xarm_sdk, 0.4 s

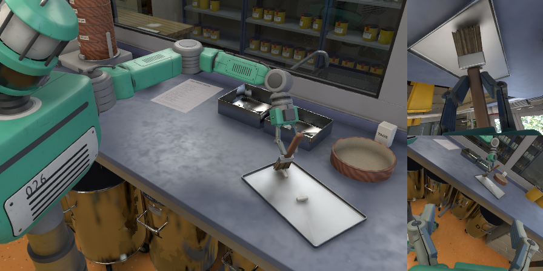R 364 -235 235, 16 91 -37, 97 -7 25, 116. L 578 444 104, 30 -48 -82, 85 53 0, 22. Base. Camera 620 -475 736, -28 79 -54, 95 32 -1
right.set_servo_cartesian([363.9, -235.3, 234.9, 146.3, -63.3, 116.9])
right.set_gripper_position(850)
left.set_servo_cartesian([577.5, 443.6, 104.0, -179.7, 34.7, 122.5])
left.set_gripper_position(160)
base.move(0.0, 0.0, 0.0)

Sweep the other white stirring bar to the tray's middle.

right.set_servo_cartesian([364.1, -235.9, 234.6, 146.1, -63.3, 117.1])
left.set_servo_cartesian([600.0, 407.6, 104.6, -179.8, 34.6, 122.5])
left.set_gripper_position(3)
